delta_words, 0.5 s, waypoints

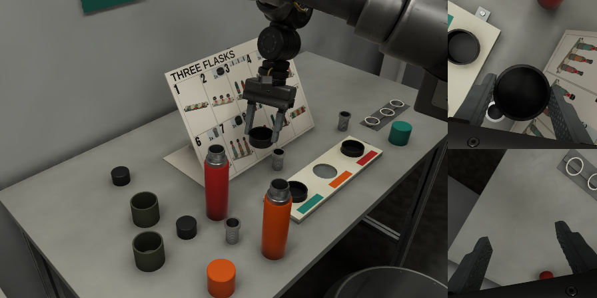R 514 415 1338, 0 100 0, 5 0 -100, 73. L 90 553 837, -15 95 -27, -87 0 49, 58. Base. Camera 687, 0 58 81, 100 0 0

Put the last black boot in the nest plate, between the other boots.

R right 0 L right 132 down 70 away 23 tipnear 2 ccw 14 close 5 B500500500
